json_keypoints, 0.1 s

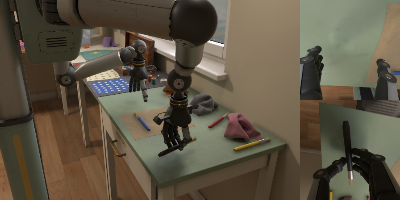R 383 -295 819, 1 1 -100, -23 97 0, 11, tips 0 -17 145, 23 12 146, 0 12 147, -23 12 146. L 443 197 818, 0 0 -100, 0 -100 0, 126, tips 0 76 145, 23 -74 147, 0 -74 147, -23 -74 147. Base. Camera -33 -996 1327, 38 84 -39, 91 -41 -1
{"right": {"points": [381.8, -295.7, 938.6, 386.3, -310.2, 818.6, 379.1, -280.1, 818.7], "thumb": [0.0, -16.7, 144.8], "index": [23.0, 12.4, 146.1], "middle": [0.0, 12.0, 146.6], "ring": [-23.0, 12.4, 146.2]}, "left": {"points": [443.4, 196.6, 938.5, 443.1, 123.7, 818.4, 443.1, 269.8, 818.6], "thumb": [0.0, 75.7, 144.9], "index": [23.0, -74.1, 146.5], "middle": [0.0, -74.1, 146.5], "ring": [-23.0, -74.1, 146.5]}, "base": [0.0, 0.0, 0.000]}

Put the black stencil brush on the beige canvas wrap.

{"right": {"points": [384.6, -260.4, 938.7, 389.1, -268.8, 818.7, 381.4, -250.3, 818.8], "thumb": [0.0, -8.0, 142.0], "index": [23.0, 9.4, 145.3], "middle": [0.0, 6.0, 144.6], "ring": [-23.0, 8.4, 144.6]}, "left": {"points": [442.9, 196.7, 938.6, 442.8, 123.6, 818.6, 442.8, 269.7, 818.6]}}
